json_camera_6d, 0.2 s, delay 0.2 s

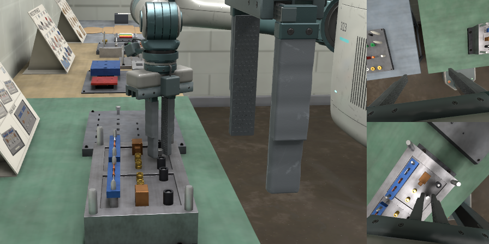R -48 57 1076, -2 96 29, 80 -16 57, 21. L 68 21 471, -1 96 29, -12 -29 95, 128. Base. Camera 435, 1 -96 -29
{"right": {"position": [-0.048, 0.057, 1.076], "rotation": [-0.594, -0.245, 0.766, 0.804, -0.157, 0.573], "gripper": 0.021}, "left": {"position": [0.068, 0.021, 0.471], "rotation": [-0.992, 0.025, -0.121, -0.122, -0.293, 0.948], "gripper": 0.128}, "base": [0.000, 0.000, 0.000]}

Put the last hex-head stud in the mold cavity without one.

{"right": {"position": [-0.054, 0.019, 1.088], "rotation": [-0.594, -0.245, 0.767, 0.804, -0.157, 0.573], "gripper": 0.021}, "left": {"position": [0.068, 0.021, 0.471], "rotation": [-0.992, 0.025, -0.120, -0.122, -0.292, 0.949], "gripper": 0.128}, "base": [0.000, 0.000, 0.000]}
